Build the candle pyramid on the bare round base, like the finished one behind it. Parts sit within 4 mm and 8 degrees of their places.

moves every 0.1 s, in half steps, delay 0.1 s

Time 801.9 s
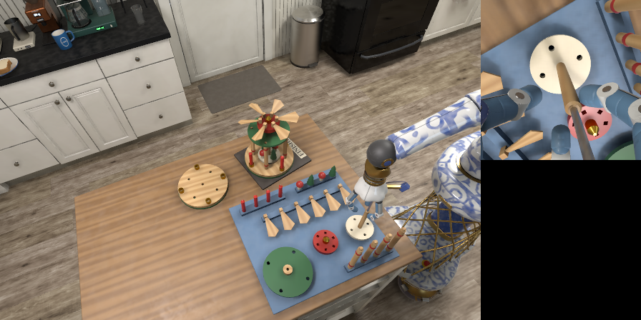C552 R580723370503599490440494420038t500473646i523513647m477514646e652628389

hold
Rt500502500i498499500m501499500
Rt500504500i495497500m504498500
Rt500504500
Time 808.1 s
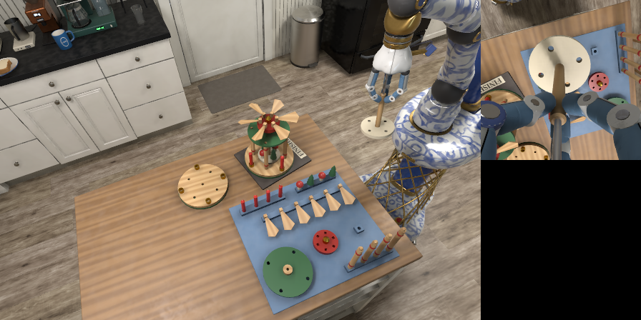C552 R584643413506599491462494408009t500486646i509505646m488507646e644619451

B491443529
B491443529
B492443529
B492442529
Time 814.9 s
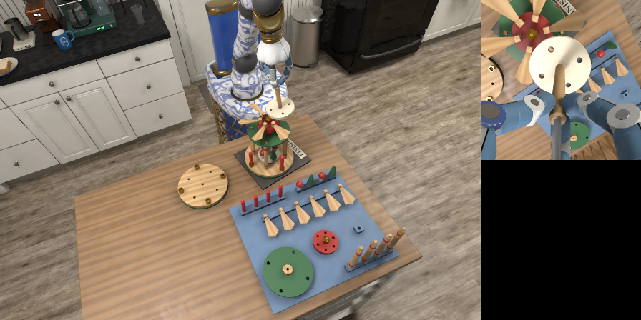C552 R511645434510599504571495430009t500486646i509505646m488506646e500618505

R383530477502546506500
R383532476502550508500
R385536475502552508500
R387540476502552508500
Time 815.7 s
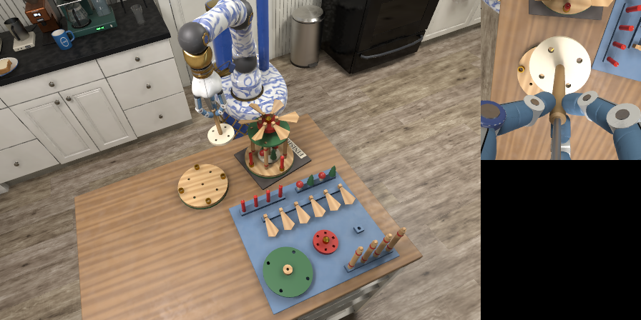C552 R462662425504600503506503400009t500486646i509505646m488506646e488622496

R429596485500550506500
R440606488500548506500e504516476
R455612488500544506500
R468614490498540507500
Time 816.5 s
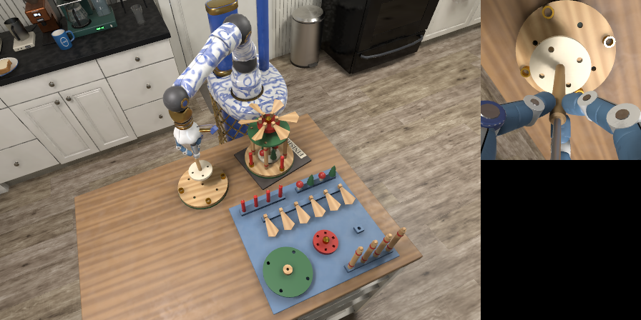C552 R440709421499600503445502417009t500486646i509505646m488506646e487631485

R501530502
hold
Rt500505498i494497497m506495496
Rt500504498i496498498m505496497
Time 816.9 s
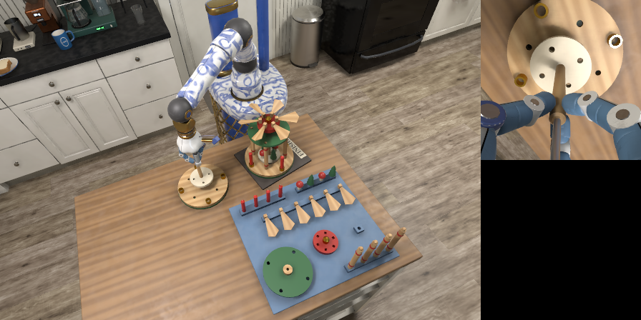C552 R440714421498600502443500418009t500486646i509505646m488506646e488631484

R499500498
R499510496
R496518495501498498500
R496522493
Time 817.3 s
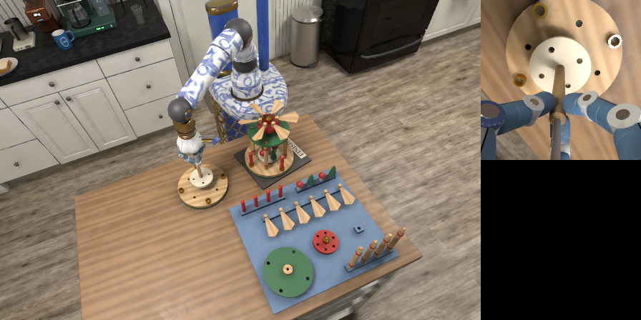C552 R440716421498600502443501418010t500486646i509505646m488506646e487632483

R496520493
R497512497500498500500
hold
hold
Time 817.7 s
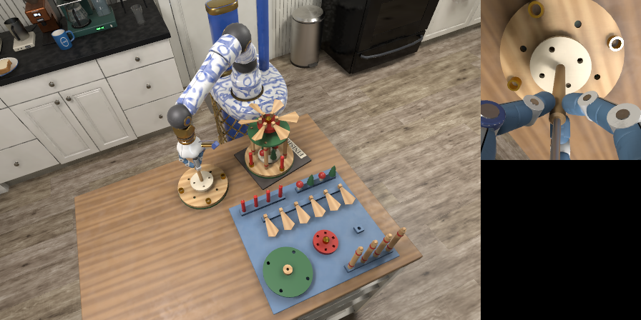C552 R439719420499600503444502417010t500486646i509505646m488506646e486634481

R500498500
hold
hold
R500500500
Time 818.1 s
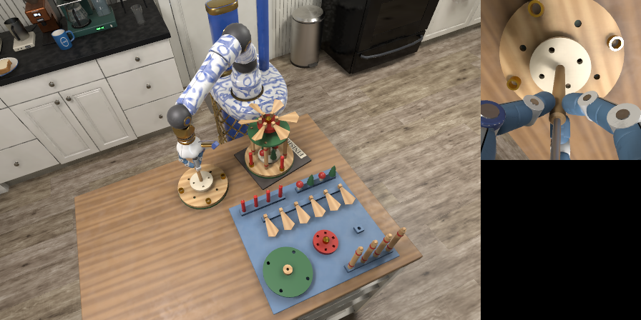C552 R439719420499600503444502417010t500486646i509505646m488506646e486634481

R500504500
R500508500499500498500
R500510500
R500508500
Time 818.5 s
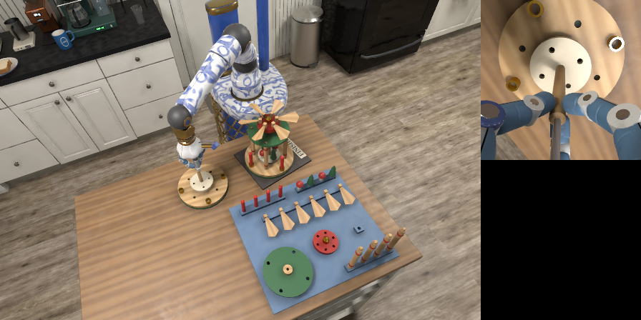C552 R439721419500600502444502417010t500486646i509505646m488506646e486634481

R502508499
R502508499
R500508500t500505498i495497497m506495496
R500506500t500506498i494497497m507495496
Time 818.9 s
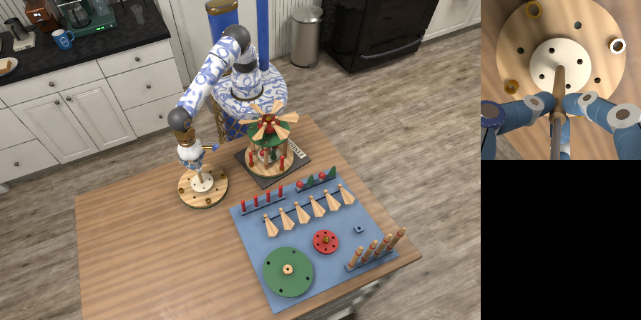C552 R439722419500600502444502417010t500486646i509505646m488506646e486635480

Rt500506497i493496496m508495495
Rt500504498i496498498m505496497
hold
hold
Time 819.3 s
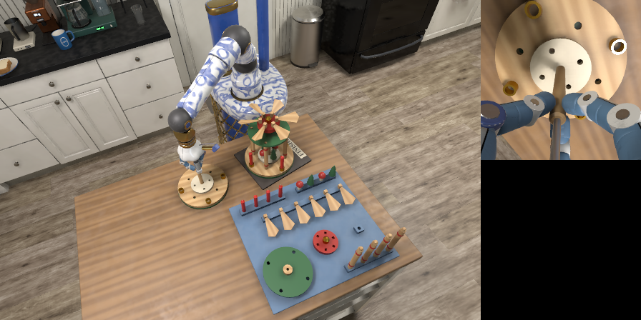C552 R439723419500600502444502417010t500486646i509505646m488506646e486635480

Rt500502499i498499499m503498499
R500498500t500501500i499500500m501500500
R500496500t500499500i501500500m499501500
R501492502t500498500i502501500
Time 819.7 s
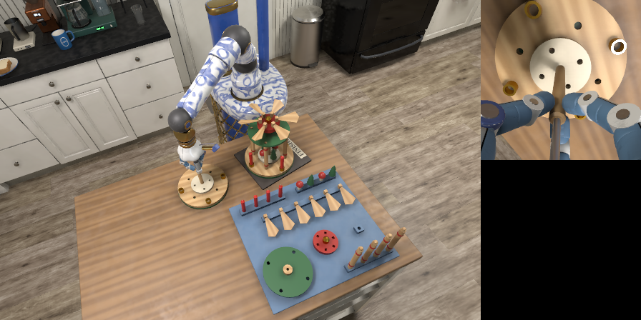C552 R439723419500600502444502417011t500485646i509505646m487507646e486635480

R501476502m498501499
R500456500t500497500i503502500m498501500
R498428501t500492500i510506500m492504500
R498408501t500488500i514508500m489507501
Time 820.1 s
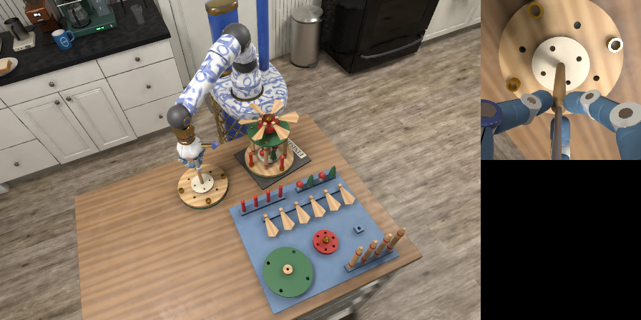C552 R439718419500600502445502417015t500483646i511506646m486508646e486633482

R501398502t500491500
R501400502t500495500i507505500
R500420500500500500500e500496506
R500446500
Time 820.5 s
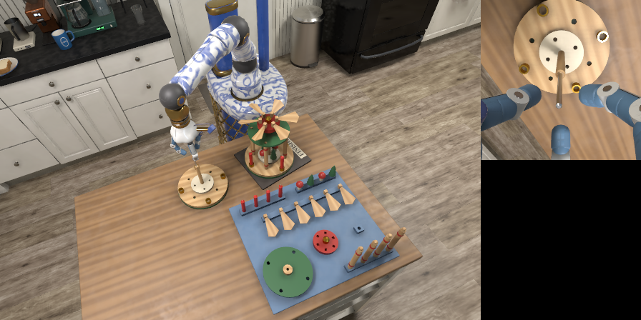C552 R439697420500600502444501417040t500472646i524513646m476514647e485630486

R501474498
hold
hold
R500500500
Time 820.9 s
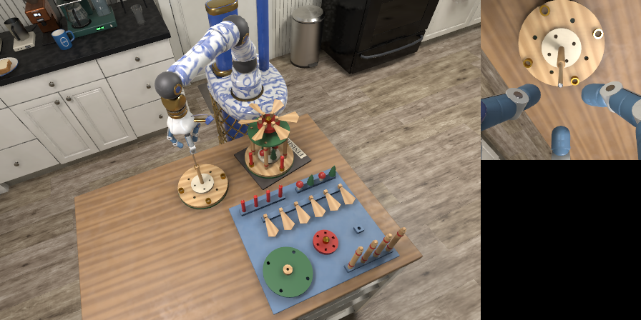C552 R439690419500600502444501417042t500471646i525515646m475515647e485630486

B499500499
B496501494
B491503487
B490504486
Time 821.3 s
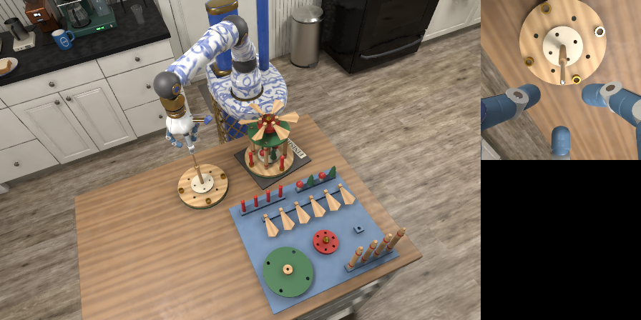C552 R437690421500600502443502418042t500471646i525515646m475515647e484630487

hold
hold
hold
hold
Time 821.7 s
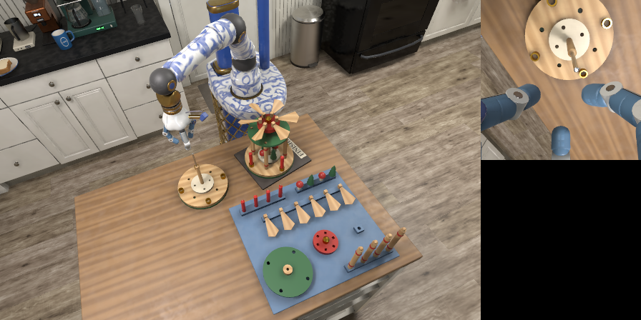C552 R435690424500600502442502419042t500471646i525515646m475515647e482630490

hold
hold
R518494499
R542486500498500501500
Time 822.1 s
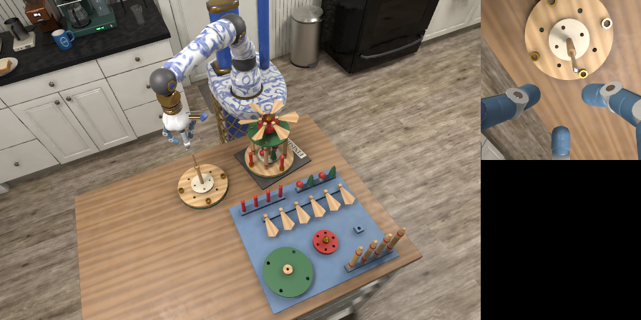C552 R436690424500600502442502419042t500471646i525515646m475515647e483629490

R573480502496498501500
R596478501496498501500
R611480501497498503500
R618480499497498503500
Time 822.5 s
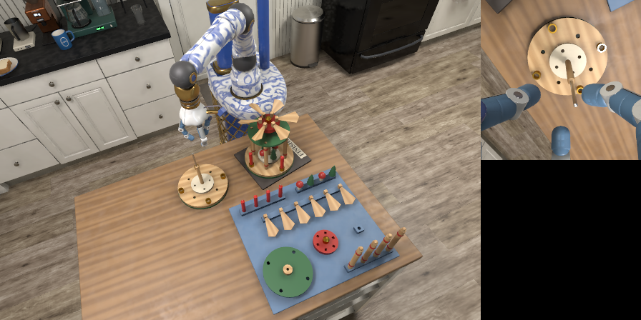C552 R452686424498600499443499418042t500471646i525515646m475515647e489625495

R621480501494498502500
R621482501494498502500
R619484501494496502500
R621484501494496502500
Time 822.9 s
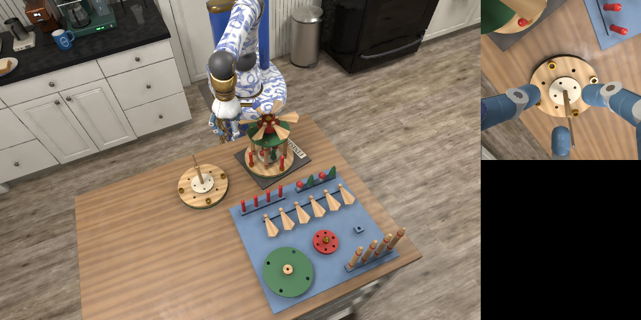C552 R477682423496600495444494417042t500471646i525515646m475515647e499620505

R621486501494498502500
R621488501494498502500
R621492501493496504500
R620498499493496504500e545508510
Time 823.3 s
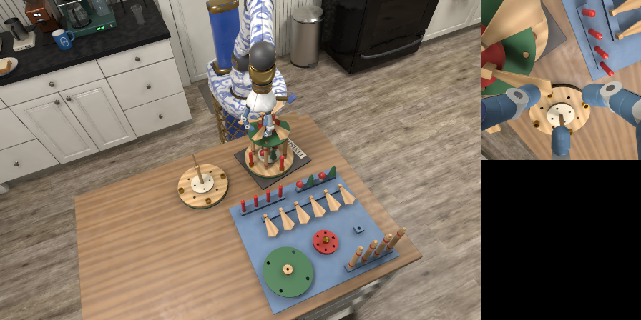C552 R504679423494599490446488416042t500471646i525515646m475515647e505619510

R619508501492496502500
R619520501494496502500
R615536500494496502500
R608552498493498504500
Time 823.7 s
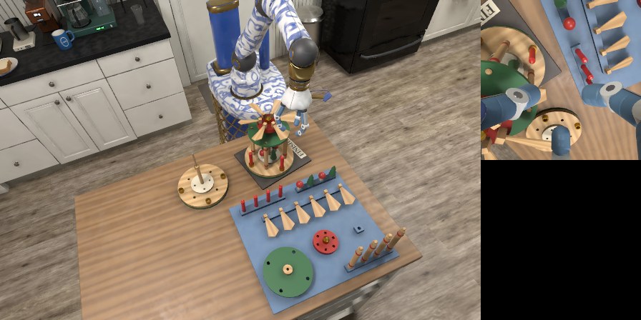C552 R529682422491598485449482416042t500471646i525515646m475515647e515621512

R598568501493498504500
R586580502492496502500
R569594501494496502500
R556604500494498502500
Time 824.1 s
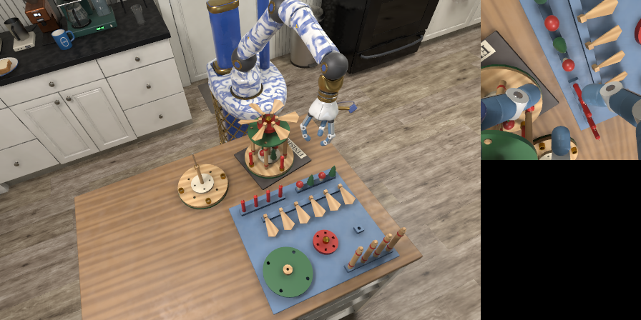C552 R551700422488597480452476416042t500471646i525515646m475515647e528628510

R544612500494498502500
R531612499494498502500
R519604501494498502500
R511592501
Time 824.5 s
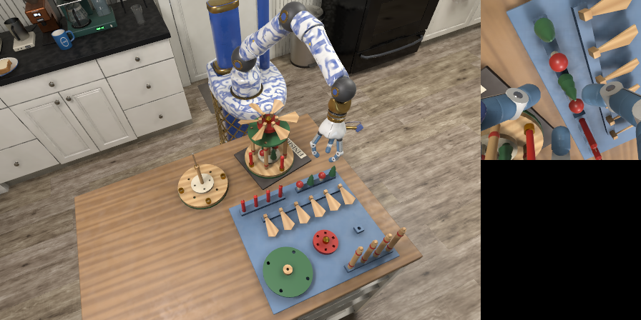C552 R558721422486596476453473416042t500471646i525515646m475515647e535634508

R504576501
R500560500
R500532500
R498510501
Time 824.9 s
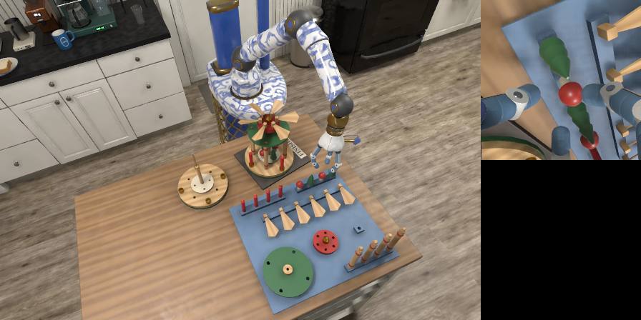C552 R559737422486596475454472416042t500471646i525515646m475515647e540640505

hold
hold
hold
hold
R498486492498498501500
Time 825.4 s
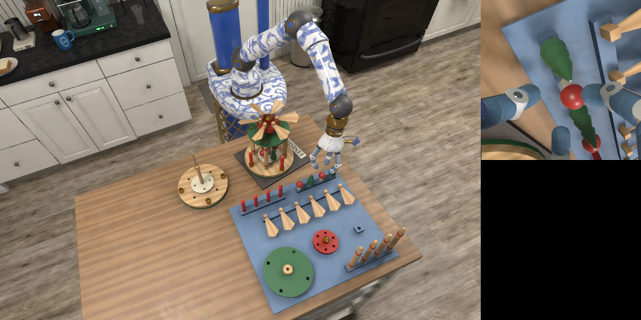C552 R559737422486596475454472416042t500471646i525515646m475515647e540640505

R493478483
R491496484
R492516488
R498516492
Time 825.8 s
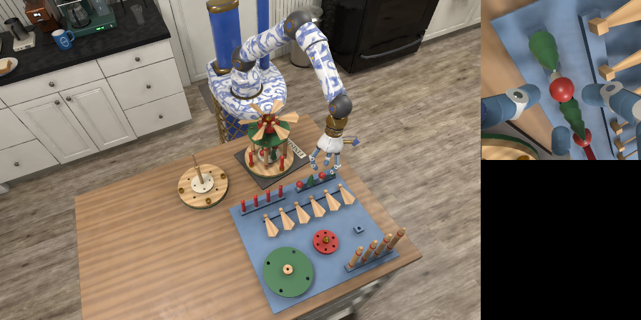C552 R558736419486596474454471416042t500471646i525515646m475515647e539640504

hold
hold
hold
R498512501e509506504
R498526501
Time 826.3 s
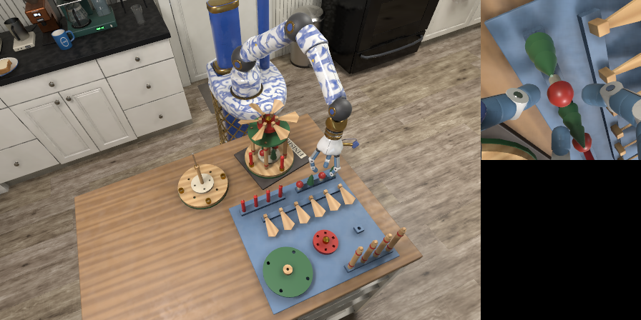C552 R557737418486596474454471416042t500471646i525515646m475515647e541641503

R501536502
R498540501499500498500
R498536501
R498530501
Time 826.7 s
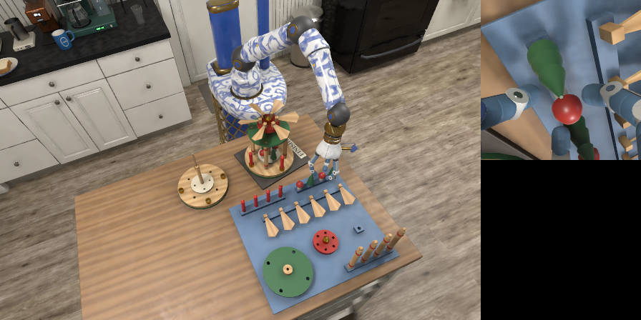C552 R557744418487596474454471416042t500471646i525515646m475515647e542644502

R501516502500502500500
hold
hold
hold
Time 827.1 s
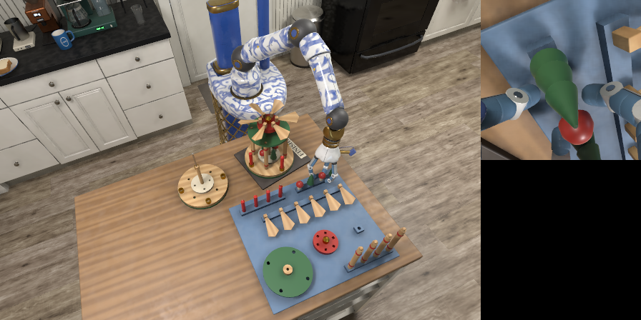C552 R557748419487596474453471416042t500471646i525515646m475515647e543646501

Ri496497501m505497501
hold
Ri495497501
Ri495497501m505497501
Ri495498501m505497500
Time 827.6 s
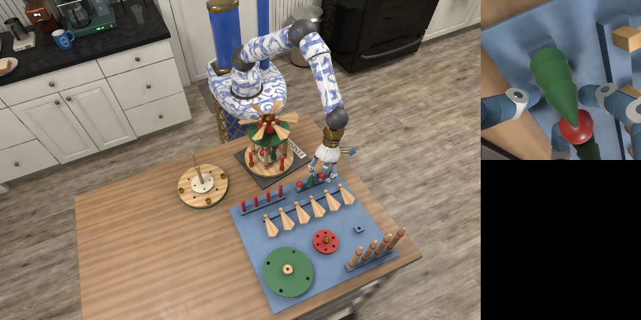C552 R557748419487596474453471416036t500471646i522512647m479512648e543646501

Ri495497500m506497499
Ri493496499m507496498
Ri493496498m507496498
Ri493496498m507496498
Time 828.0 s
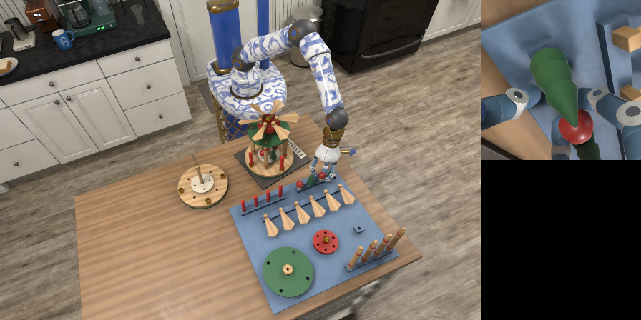C552 R557748419487596474453471416027t500471646i516509648m485509647e543646501

Ri492496497m507496498
hold
Rm507498498
R500500500m508498498
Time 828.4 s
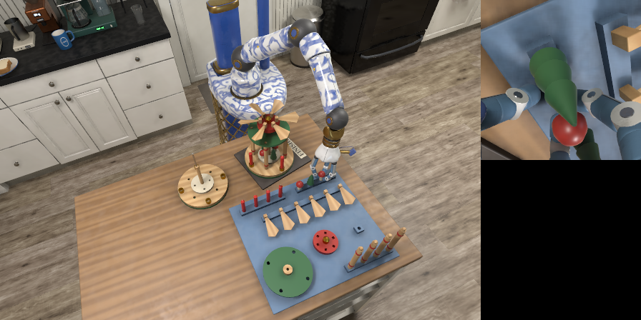C552 R557748419487596474453471416022t500471646i513506647m487506647e543646501

R500494500
R500486500
R500478500
R498468501
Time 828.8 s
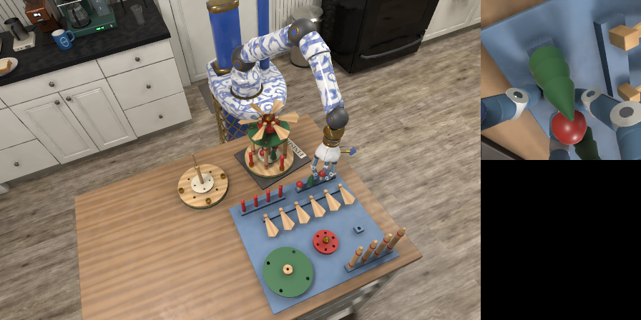C552 R557746419487596474454471416022t500471646i514505648m488505648e542644502

R498448499
R495426497
R483404492
R467392487
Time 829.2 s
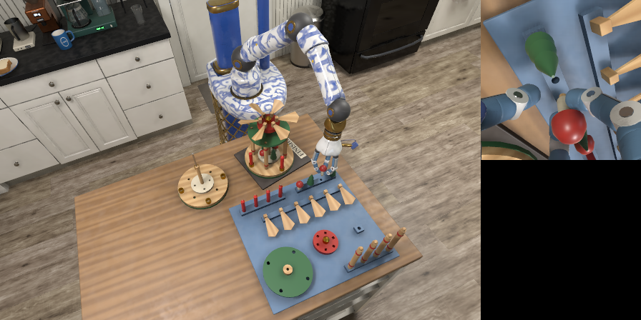C552 R557736418487596474453471416022t500471646i514505648m488505648e540640504

R446396478501508498500
R427410469501516498500
R409436458503528495500
R397462453504538493500
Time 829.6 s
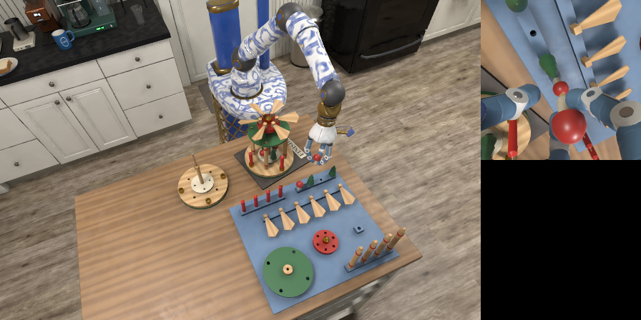C552 R546714414487596475448472419022t500471646i514505648m488505648e531632505

R390486451504544491500
R384500452504548491500
R383504461504554493500
R380506468504556493500
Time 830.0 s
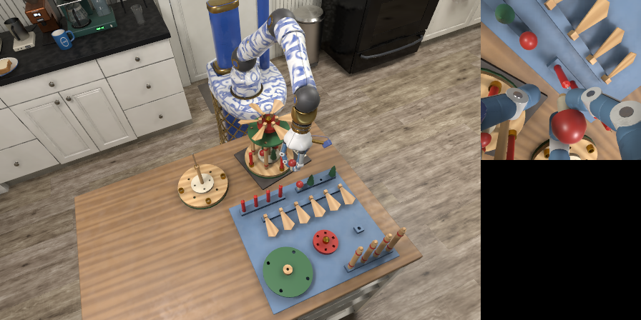C552 R519710404486598483421479443022t500471646i514505648m488505648e521635493

R379506477505558494500
R377506485505558494500
R379506498503560497500
R379504508504560499500
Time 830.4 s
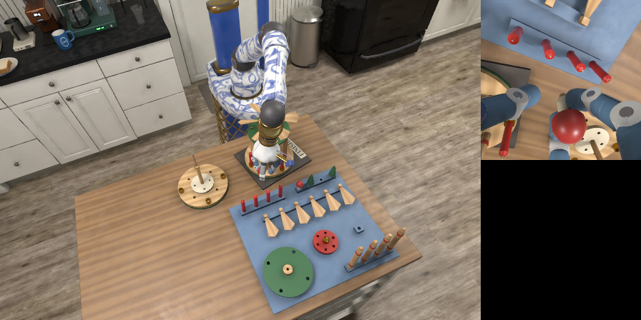C552 R496711400486599492404484476022t500471646i514505648m488505648e515638486

R380504516504560499500
R379508522504558501500
R381518528505556503500e466520475
R386530529503554503500e467526472
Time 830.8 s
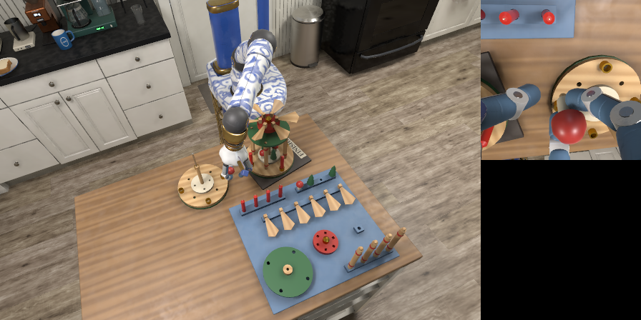C552 R470712404485599501403485519022t500471646i514505648m488505648e506641480

R397552526503552503500
R410572522504548505500
R435590514504542505500
R461596509502534506500
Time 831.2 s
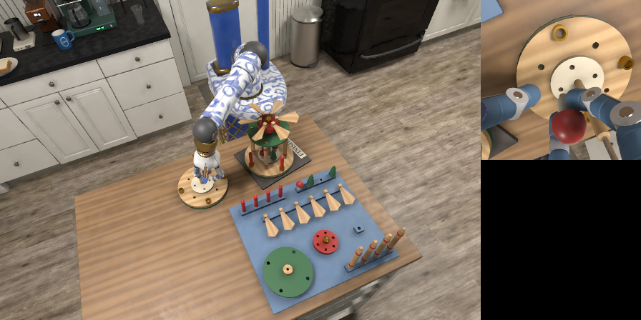C552 R448723410485598510418482554022t500471646i514505648m488505648e498648474

R481580506501522504500
R492554502501510502500
R498526501
R501508502
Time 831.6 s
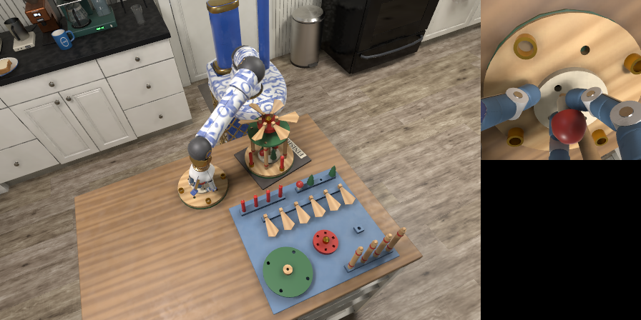C552 R442740411485598514429479568022t500471646i514505648m488505648e496657468

hold
hold
hold
hold
R502502499501500498500
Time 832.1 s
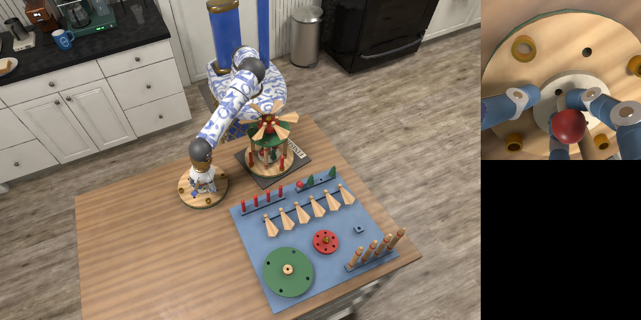C552 R442741412485598514429479568022t500471646i514505648m488505648e497657468

R502504499505500490500
R500508500505500488500
R498510501502500493500
R501512502
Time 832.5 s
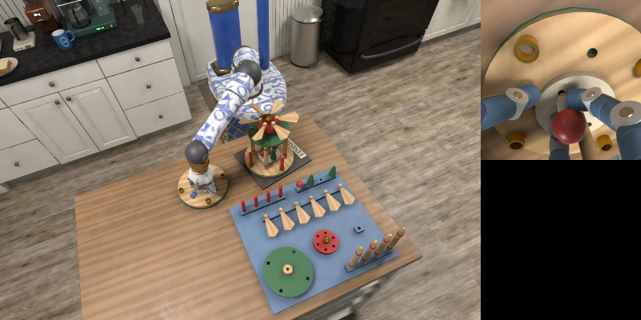C552 R443742412490598516428482567022t500471646i514505648m488505648e493659467

R500512500
R500510500
R500510500
R500508500
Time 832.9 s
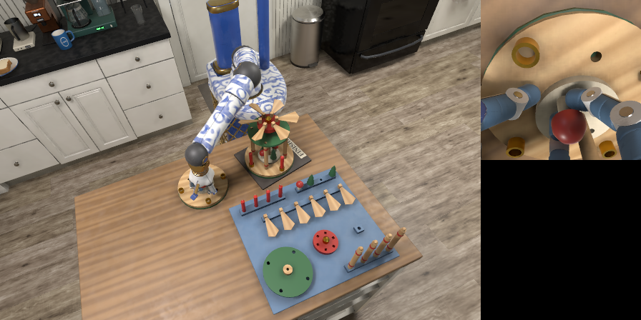C552 R443745412491598516428482567022t500471646i514505648m488505648e493660467

R500504500
hold
hold
hold
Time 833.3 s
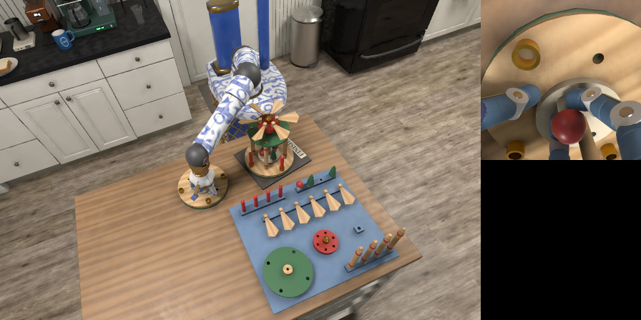C552 R443746412491598516428482567022t500471646i514505648m488505648e493660466

Ri496499499m504500499
R500498500i499500500m501500500
Rt500499500i501500500m499500500
R500496500t500498500i501501500m499501500
Rt500497500i502501499m498502499
R500496500t500497500i502502499m498502499
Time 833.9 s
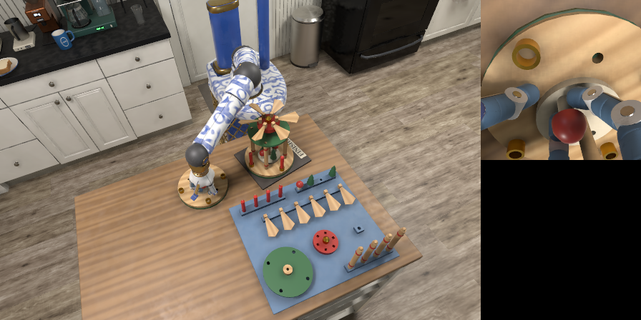C552 R443745412491598516428482567025t500470646i516506648m487505648e493660466

Rt500493500i508506499m492506499
R500496500t500495500i510508499m488508499
Rt500498500i508507500
Rt500502500i504504500
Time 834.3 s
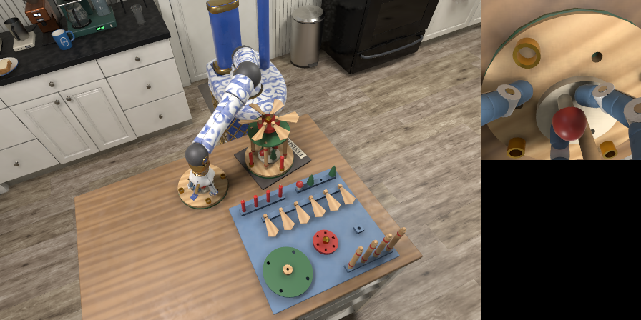C552 R443745412491598516428482567041t500464646i523512647m479511647e493660467

R500496500t500504500
R500494500t500504500
R501486502t500504500m500501500
R500474500t500504500
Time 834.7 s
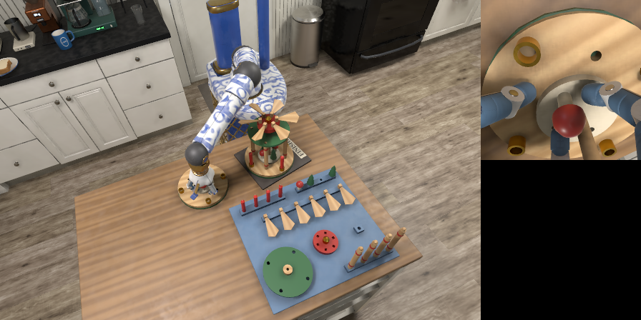C552 R443744412491598516428482567044t500468646i525514647m474514646e493660467

R509452495500498500500
R522436490500494500500t500501500
R552432477501490502500
R579438465499486504500
